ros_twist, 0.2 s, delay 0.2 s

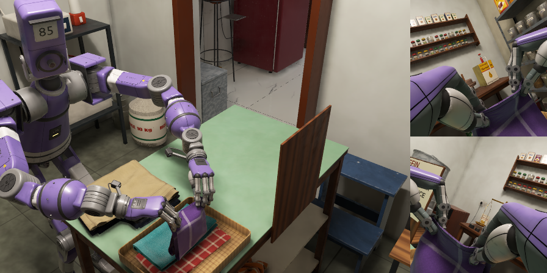R 786 -74 974, 45 47 -76, 71 32 62, 0, tips 14 39 126, 21 53 126, 2 52 127, -13 47 121. L 788 25 973, 44 -48 -76, -71 34 -62, 0, tips 17 -39 126, 22 -54 126, 4 -50 127, -13 -47 121. Base. Camera 1381 -619 1766, -55 63 -54, 76 65 -2

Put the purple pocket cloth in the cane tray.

right_twist: {linear: {x: 0.014, y: 0.004, z: -0.029}, angular: {x: 0.00, y: 0.00, z: 0.00}}
right_gripper: {position: 0.000}
right_thumb: {thumb_x: 0.000, thumb_y: 0.000, thumb_z: 0.000}
right_index: {index_x: 0.000, index_y: 0.000, index_z: 0.000}
right_middle: {middle_x: 0.000, middle_y: 0.000, middle_z: 0.000}
right_ring: {ring_x: 0.000, ring_y: 0.000, ring_z: 0.000}
left_twist: {linear: {x: 0.014, y: -0.002, z: -0.030}, angular: {x: 0.00, y: -0.03, z: 0.03}}
left_gripper: {position: 0.000}
left_thumb: {thumb_x: 0.000, thumb_y: 0.000, thumb_z: 0.000}
left_index: {index_x: 0.000, index_y: 0.000, index_z: 0.000}
left_middle: {middle_x: 0.000, middle_y: 0.000, middle_z: 0.000}
left_ring: {ring_x: 0.000, ring_y: 0.000, ring_z: 0.000}
cmd_vel: {linear: {x: 0.000, y: 0.000}, angular: {z: 0.00}}
